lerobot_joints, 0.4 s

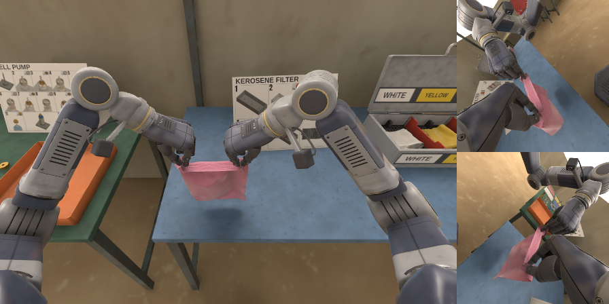R joints 27 67 -51 102 79 -92 -33, 451 -30 240, 24 0 -97, -1 100 0, 0, tips 14 39 125, 16 53 126, 7 45 63, -10 43 56, -22 42 51. L joints 38 67 -49 98 88 -98 -40, 453 112 240, 14 0 -99, -1 100 -1, 0, tips 14 -38 125, 16 -53 126, 6 -45 63, -10 -43 56, -22 -41 51. Torso joints 552. Base. Head 0 45. Camera 115 0 616, 70 0 -71, 0 -100 0
{"right_j1.pos": 26.6, "right_j2.pos": 67.4, "right_j3.pos": -50.6, "right_j4.pos": 101.5, "right_j5.pos": 78.6, "right_j6.pos": -92.2, "right_j7.pos": -32.9, "right_grip.pos": 0, "right_thumb_x.pos": 14.0, "right_thumb_y.pos": 38.7, "right_thumb_z.pos": 125.1, "right_index_x.pos": 16.4, "right_index_y.pos": 52.5, "right_index_z.pos": 125.9, "right_middle_x.pos": 6.6, "right_middle_y.pos": 44.9, "right_middle_z.pos": 62.8, "right_ring_x.pos": -10.1, "right_ring_y.pos": 42.6, "right_ring_z.pos": 55.9, "right_little_x.pos": -21.8, "right_little_y.pos": 41.6, "right_little_z.pos": 51.0, "left_j1.pos": 38.0, "left_j2.pos": 67.2, "left_j3.pos": -48.6, "left_j4.pos": 98.3, "left_j5.pos": 88.3, "left_j6.pos": -98.3, "left_j7.pos": -40.1, "left_grip.pos": 0, "left_thumb_x.pos": 13.6, "left_thumb_y.pos": -37.8, "left_thumb_z.pos": 125.0, "left_index_x.pos": 16.4, "left_index_y.pos": -52.5, "left_index_z.pos": 125.9, "left_middle_x.pos": 6.4, "left_middle_y.pos": -44.9, "left_middle_z.pos": 62.7, "left_ring_x.pos": -10.0, "left_ring_y.pos": -42.9, "left_ring_z.pos": 56.0, "left_little_x.pos": -21.8, "left_little_y.pos": -41.4, "left_little_z.pos": 51.1, "t1.pos": 552.3, "forward.pos": 0.0, "left.pos": 0.0, "turn_left.pos": 0.0, "pan.pos": -0.1, "tilt.pos": 45.1}

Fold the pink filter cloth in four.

{"right_j1.pos": 27.0, "right_j2.pos": 64.6, "right_j3.pos": -52.5, "right_j4.pos": 100.3, "right_j5.pos": 75.8, "right_j6.pos": -90.0, "right_j7.pos": -35.6, "right_grip.pos": 0, "right_thumb_x.pos": 17.4, "right_thumb_y.pos": 66.2, "right_thumb_z.pos": 113.2, "right_index_x.pos": 22.1, "right_index_y.pos": 26.0, "right_index_z.pos": 112.9, "right_middle_x.pos": 6.6, "right_middle_y.pos": 44.7, "right_middle_z.pos": 63.0, "right_ring_x.pos": -10.0, "right_ring_y.pos": 42.6, "right_ring_z.pos": 55.7, "right_little_x.pos": -21.5, "right_little_y.pos": 41.6, "right_little_z.pos": 51.1, "left_j1.pos": 37.8, "left_j2.pos": 65.0, "left_j3.pos": -50.2, "left_j4.pos": 96.0, "left_j5.pos": 85.9, "left_j6.pos": -97.2, "left_j7.pos": -43.9, "left_grip.pos": 0, "left_thumb_x.pos": 17.6, "left_thumb_y.pos": -64.8, "left_thumb_z.pos": 113.8, "left_index_x.pos": 21.4, "left_index_y.pos": -25.7, "left_index_z.pos": 112.9, "left_middle_x.pos": 6.4, "left_middle_y.pos": -44.6, "left_middle_z.pos": 63.3, "left_ring_x.pos": -10.1, "left_ring_y.pos": -43.2, "left_ring_z.pos": 55.8, "left_little_x.pos": -21.2, "left_little_y.pos": -40.6, "left_little_z.pos": 51.4, "t1.pos": 552.3, "forward.pos": 0.1, "left.pos": 0.1, "turn_left.pos": 0.0, "pan.pos": -0.2, "tilt.pos": 45.1}
